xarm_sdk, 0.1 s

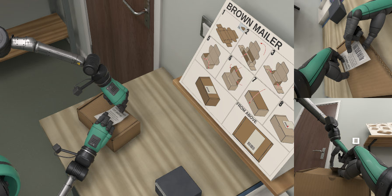R 537 -65 908, 80 54 -26, 43 -20 88, 17, tips 12 22 124, 15 65 125, 6 43 73, -10 40 65, -22 39 59. L 613 -41 893, 21 22 -95, -18 97 18, 23, tips 15 -19 125, 16 -71 125, 6 -44 75, -10 -40 66, -21 -39 60. Base. Camera 33 -894 2083, 44 51 -74, 75 -66 -1
right.set_servo_cartesian([537.2, -64.8, 908.3, 106.7, -22.8, 117.1])
right.set_gripper_position(150)
right.move_thumb(12.2, 22.0, 123.9)
right.move_index(15.1, 64.8, 124.9)
right.move_middle(6.4, 43.2, 73.2)
right.move_ring(-9.8, 40.0, 64.9)
right.move_little(-21.7, 38.9, 58.8)
left.set_servo_cartesian([613.1, -40.6, 893.1, 169.2, 14.3, -172.0])
left.set_gripper_position(207)
left.move_thumb(15.1, -18.7, 124.6)
left.move_index(15.6, -70.7, 125.3)
left.move_middle(6.3, -43.6, 74.7)
left.move_ring(-9.9, -40.3, 66.5)
left.move_little(-21.3, -39.0, 60.2)
base.move(0.0, 0.0, 0.0)

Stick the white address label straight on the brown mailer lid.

right.set_servo_cartesian([528.5, -66.4, 907.9, 106.8, -23.1, 117.2])
right.set_gripper_position(130)
right.move_thumb(19.2, 25.1, 123.9)
right.move_index(14.8, 64.6, 124.8)
right.move_middle(6.3, 43.6, 73.8)
right.move_ring(-9.8, 39.9, 65.7)
right.move_little(-21.5, 39.1, 59.4)
left.set_servo_cartesian([612.7, -36.6, 877.1, 167.3, 13.6, -172.5])
left.set_gripper_position(288)
left.move_thumb(15.2, -18.9, 123.8)
left.move_index(15.6, -89.3, 126.6)
left.move_middle(6.2, -43.7, 74.9)
left.move_ring(-10.0, -39.8, 66.0)
left.move_little(-21.2, -39.1, 59.5)
base.move(0.1, 0.0, 0.0)
